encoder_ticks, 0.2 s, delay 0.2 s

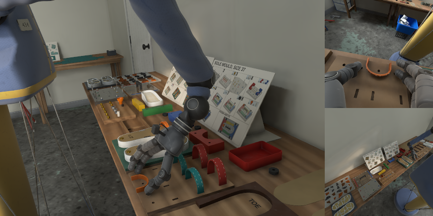R joints 97 33 -142 95 -78 32 26, 535 -398 17, -69 -18 -70, -35 93 11, 91, tips 0 -58 177, 15 56 178, -15 56 178. Torso joints 782. Base. Camera 589 -1138 474, 3 95 -32, 99 -6 -9
3154,2422,435,3132,1159,2414,2341,91,0,-58,177,15,56,178,-15,56,178,782,0,0,2048

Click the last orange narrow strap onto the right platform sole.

3154,2422,435,3132,1159,2415,2340,77,0,-51,177,15,47,178,-15,48,178,782,0,0,2048
